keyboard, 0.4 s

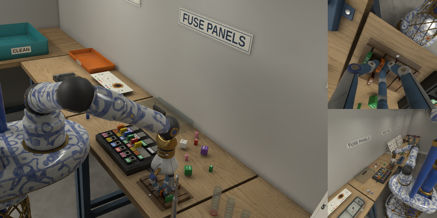R 53 837 964, 1 100 -1, -56 1 83, 7, tips 0 -17 147, 6 5 147, -8 5 146. Base. Camera 874, 3 48 88, 100 -7 0

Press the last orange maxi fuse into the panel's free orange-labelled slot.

> r6 z46 thumb 0 32 -29 index -33 -20 -48 middle 32 -19 -47
